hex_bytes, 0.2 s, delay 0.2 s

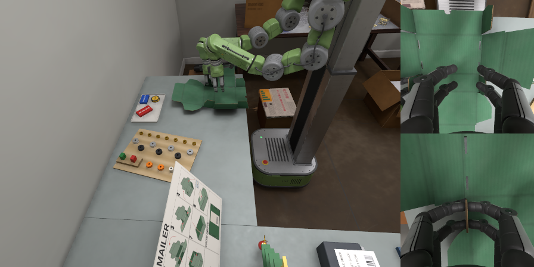R 5 814 1192, 11 99 -1, -8 0 -100, 0, tips 19 -8 129, 18 7 129, -18 7 130, -18 -8 130. L 52 730 1025, 11 99 -1, -7 0 -100, 36, tips 19 26 147, 18 -27 146, -18 -27 147, -18 26 147. Base. Camera 852, -6 73 68, 100 8 0

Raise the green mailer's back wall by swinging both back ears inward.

8478127E97FF62E804FFF8038028118008008008008008008008008006CA9148168079A5802D098007BC7EB80085A7E280085E7E28007A67E2800800800
